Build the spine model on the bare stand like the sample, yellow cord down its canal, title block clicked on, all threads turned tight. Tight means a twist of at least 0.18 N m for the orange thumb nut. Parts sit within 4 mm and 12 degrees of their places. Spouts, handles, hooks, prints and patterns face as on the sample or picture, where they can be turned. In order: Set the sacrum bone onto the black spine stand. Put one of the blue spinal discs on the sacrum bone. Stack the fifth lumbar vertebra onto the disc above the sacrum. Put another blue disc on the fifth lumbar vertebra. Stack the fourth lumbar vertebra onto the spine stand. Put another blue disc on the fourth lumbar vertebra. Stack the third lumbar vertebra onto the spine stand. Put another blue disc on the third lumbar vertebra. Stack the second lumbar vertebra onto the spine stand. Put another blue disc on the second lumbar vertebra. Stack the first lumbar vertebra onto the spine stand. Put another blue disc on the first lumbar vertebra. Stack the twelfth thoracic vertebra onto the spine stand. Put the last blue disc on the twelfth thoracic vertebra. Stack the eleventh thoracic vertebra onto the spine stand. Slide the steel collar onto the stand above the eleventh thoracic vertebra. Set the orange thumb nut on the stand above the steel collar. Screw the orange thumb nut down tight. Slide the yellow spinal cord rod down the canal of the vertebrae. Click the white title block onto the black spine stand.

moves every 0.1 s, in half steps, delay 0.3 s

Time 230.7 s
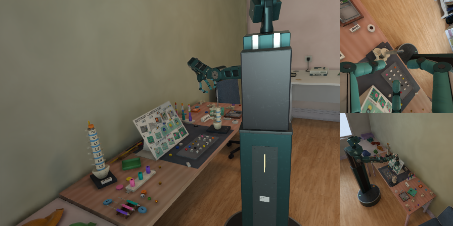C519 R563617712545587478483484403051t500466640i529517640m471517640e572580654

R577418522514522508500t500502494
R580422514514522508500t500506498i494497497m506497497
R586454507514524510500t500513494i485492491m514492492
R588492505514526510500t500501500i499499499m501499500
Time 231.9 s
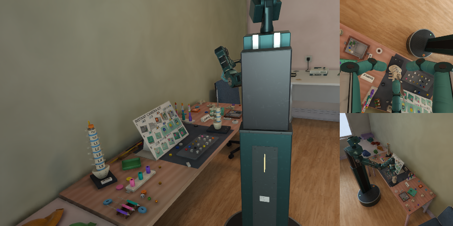C519 R606611717519597487442501419047t500468636i527516637m473516637e598595662

R551574454506518506500
R543560459504514504500
R525534473502508502500
R510514490
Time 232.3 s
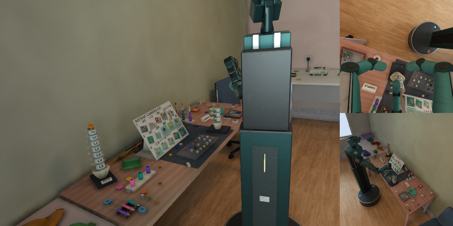C519 R618630709513599490431502428047t500468636i528516637m472516637e607613654

hold
hold
hold
B505500500
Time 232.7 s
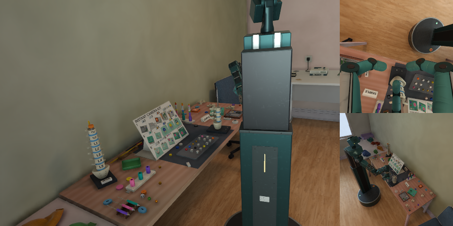C519 R622636704511599491427502432047t500468636i528516637m472516637e611622648

B513500500
B524500500
B533500499
B543500499
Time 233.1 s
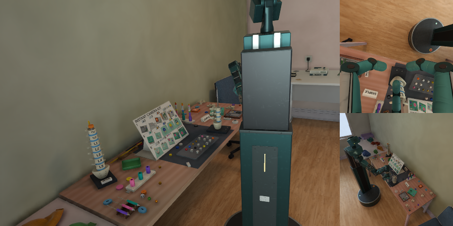C519 R622636704511599491427502432047t500468636i528516637m472516637e611622648

B551500500
B557500500
B563500500
B568500500
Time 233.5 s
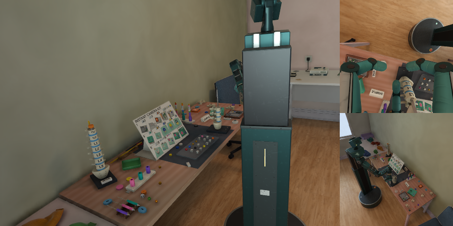C519 R628636719511599491427502432047t500468636i528516637m472516637e615622660

B571500501
B572500501
B572500501
B572500501
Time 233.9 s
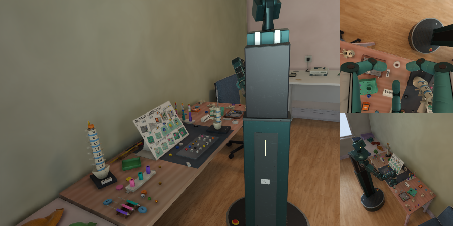C519 R636636740511599491427502432047t500468636i528516637m472516637e624622684

B569500501
B565500501
B560500500
B553500500
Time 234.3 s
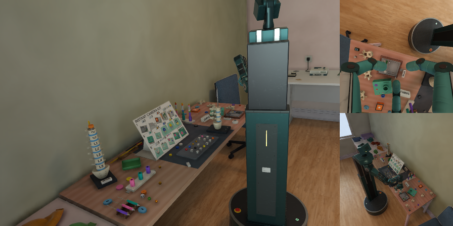C519 R647636772511599491427502431047t500468636i528516637m472516637e635622712

B546500500
B538500500
B529500500
B519500500
